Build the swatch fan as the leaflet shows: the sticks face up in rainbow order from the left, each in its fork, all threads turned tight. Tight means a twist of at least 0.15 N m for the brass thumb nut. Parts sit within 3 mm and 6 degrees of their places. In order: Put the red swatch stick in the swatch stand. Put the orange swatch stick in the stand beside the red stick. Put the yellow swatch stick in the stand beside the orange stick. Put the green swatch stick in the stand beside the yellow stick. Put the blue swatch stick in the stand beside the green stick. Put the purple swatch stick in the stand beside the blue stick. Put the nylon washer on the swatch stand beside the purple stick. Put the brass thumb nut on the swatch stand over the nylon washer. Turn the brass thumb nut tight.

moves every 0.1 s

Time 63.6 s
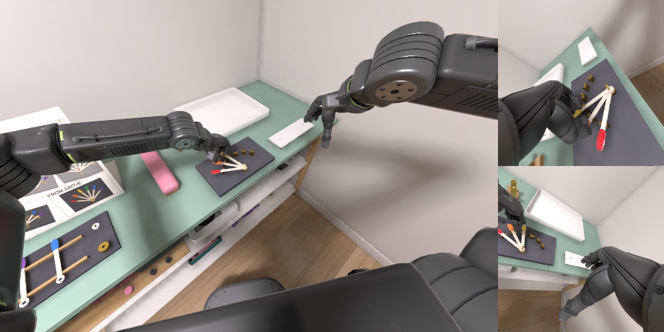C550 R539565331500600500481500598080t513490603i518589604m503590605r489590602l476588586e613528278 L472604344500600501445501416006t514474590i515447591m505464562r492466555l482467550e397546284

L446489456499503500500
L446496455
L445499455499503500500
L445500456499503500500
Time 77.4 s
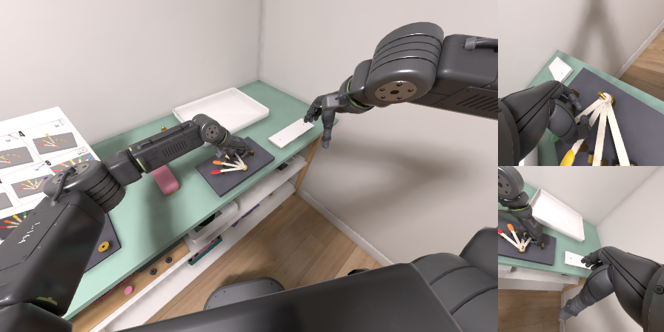C550 R539565331500600500481500598080t513490603i518589604m503590605r489590602l476588586e613528278 L489619357499600500414500449006t515474590i515449592m505463556r492465548l481465544e417572293

Lm500501506r500501504l500501503
L499497499m500500504
L499495499r500500502l500500501
L498487497
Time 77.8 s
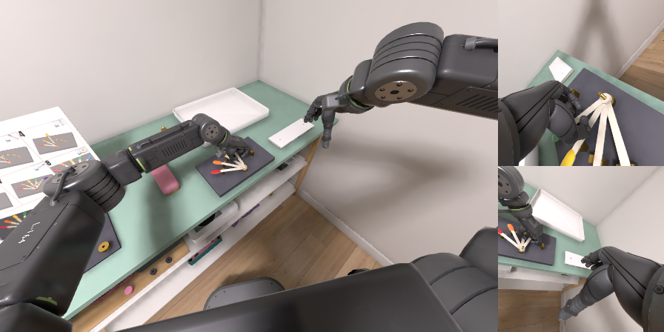C550 R539565331500600500481500598080t513490603i518589604m503590605r489590602l476588586e613528278 L488619357499600500414500449006t515474591i515447592m505464561r492466552l481466547e417572293

L496476495m500500501l501500501
L486468488500499499500r500500502l500500501
L473465479l500500501e466482487
L460468469500498500500l500500501
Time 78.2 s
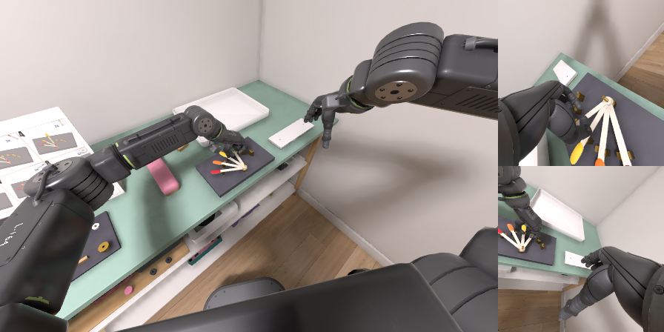C550 R539565331500600500481500598080t513490603i518589604m503590605r489590602l476588586e613528278 L485610354500600501414500449006t515474591i515447592m505464562r492466555l482467549e410568291

L452471463500497500500r500500501
L447479459499497500500
L445487458499497500500l500500501
L444494457498497500500
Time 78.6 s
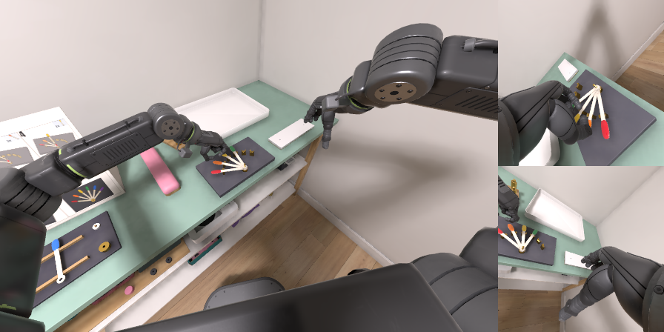C550 R539565331500600500481500598080t513490603i518589604m503590605r489590602l476588586e614528278 L468602342500600501416501446006t515474591i515447592m505464562r492466555l482467549e393564280

L444498456499497500500
L444499456499497500500l501501500
L444501456499497500500e463490442
L444500456499496500500e468489439
